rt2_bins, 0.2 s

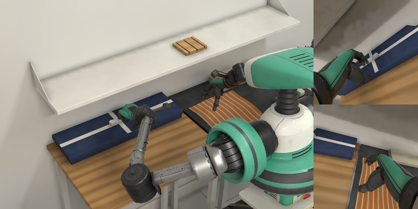R 534 -106 901, 0 34 -94, 97 -24 -9, 81, tips 15 -2 124, 24 95 125, 6 95 125, -10 40 66, -21 39 60. L 608 244 896, 32 -1 -95, -95 1 -32, 36, tips 15 -21 124, 23 -72 125, 6 -72 126, -10 -41 66, -22 -39 60. Base. Camera -701 983 2119, 67 -44 -60, -55 -83 0

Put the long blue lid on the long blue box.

0 128 128 128 128 128 128 39 128 128 128 128 128 128 128 128 128 128 128 128 128 128 128 91 128 138 129 153 121 159 128 128 128 128 128 128 128 128 128 128 128 128 128 128 128 128 128 128
